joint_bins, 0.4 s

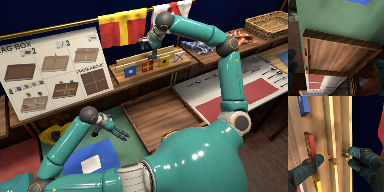R joints 143 55 -83 83 103 -91 61, 537 -87 1284, 49 2 -87, 87 -3 49, 41, tips 0 -29 145, 12 28 147, -12 28 147. L joints 49 74 -8 135 102 -85 -101, 360 177 1024, 15 -49 -86, 98 21 5, 126, tips 0 75 145, 12 -74 147, -12 -74 147. Torso joints 451. Base. Camera -167 324 1795, 61 -34 -71, -48 -88 2

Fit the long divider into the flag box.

128 128 128 127 128 128 128 63 128 139 128 128 128 128 128 128 128 128 128 128 128 128 128 128 255 128 128 128 128 128 128 128 128 128 128 128 128 128
